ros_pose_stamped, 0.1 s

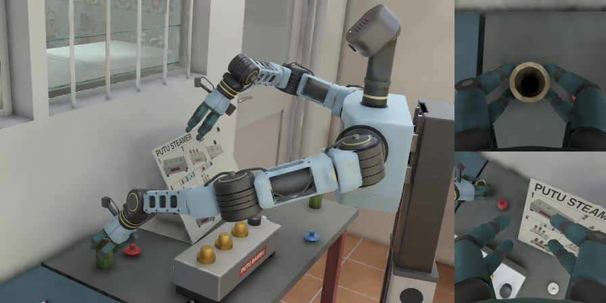R 534 -77 346, 55 13 -82, 22 -98 0, 46, tips 19 -31 131, 19 31 131, -19 31 131, -19 -31 131. L 699 175 59, 57 -19 -80, -32 -95 0, 32, tips 18 23 131, 19 -25 131, -19 -26 131, -19 25 131. Base. Camera 119 1395 826, 20 -92 -33, -97 -23 7
right_pose: {position: {x: 0.5339, y: -0.0774, z: 0.3463}, orientation: {x: -0.949, y: -0.106, z: -0.295, w: 0.033}}
right_gripper: {position: 0.0464}
right_thumb: {thumb_x: 0.0189, thumb_y: -0.0312, thumb_z: 0.1311}
right_index: {index_x: 0.0186, index_y: 0.0314, index_z: 0.1307}
right_middle: {middle_x: -0.0186, middle_y: 0.0313, middle_z: 0.1310}
right_ring: {ring_x: -0.0186, ring_y: -0.0310, ring_z: 0.1310}
left_pose: {position: {x: 0.6993, y: 0.1746, z: 0.0588}, orientation: {x: 0.936, y: -0.154, z: 0.313, w: 0.051}}
left_gripper: {position: 0.0320}
left_thumb: {thumb_x: 0.0184, thumb_y: 0.0234, thumb_z: 0.1312}
left_index: {index_x: 0.0186, index_y: -0.0248, index_z: 0.1314}
left_middle: {middle_x: -0.0186, middle_y: -0.0256, middle_z: 0.1313}
left_ring: {ring_x: -0.0186, ring_y: 0.0247, ring_z: 0.1314}
base: {forward: 0.0000, left: 0.0000, turn_left: 0.000}

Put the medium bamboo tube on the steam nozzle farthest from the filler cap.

right_pose: {position: {x: 0.5340, y: -0.0775, z: 0.3463}, orientation: {x: -0.949, y: -0.106, z: -0.295, w: 0.033}}
right_gripper: {position: 0.0460}
right_thumb: {thumb_x: 0.0190, thumb_y: -0.0311, thumb_z: 0.1312}
right_index: {index_x: 0.0186, index_y: 0.0313, index_z: 0.1307}
right_ring: {ring_x: -0.0186, ring_y: -0.0306, ring_z: 0.1310}
left_pose: {position: {x: 0.6992, y: 0.1745, z: 0.0588}, orientation: {x: 0.936, y: -0.153, z: 0.313, w: 0.051}}
left_gripper: {position: 0.0163}
left_thumb: {thumb_x: 0.0184, thumb_y: 0.0211, thumb_z: 0.1311}
left_index: {index_x: 0.0186, index_y: -0.0210, index_z: 0.1305}
left_middle: {middle_x: -0.0186, middle_y: -0.0219, middle_z: 0.1303}
left_ring: {ring_x: -0.0186, ring_y: 0.0199, ring_z: 0.1305}
base: {forward: 0.0000, left: 0.0000, turn_left: -0.001}
